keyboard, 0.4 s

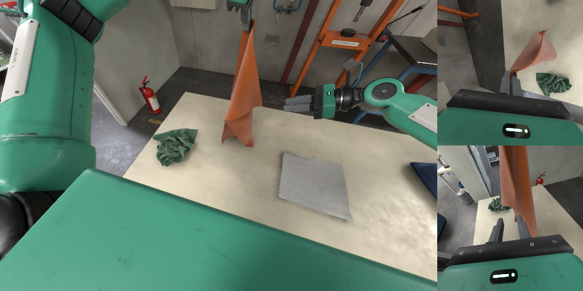R 235 320 394, -83 43 36, 40 0 92, 30. L 79 135 513, 19 88 44, -46 47 -75, 3. Base. Head 17 54. Camera 1490, 0 82 58, 100 0 0

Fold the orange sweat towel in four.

R> a22 f10 w21 q1
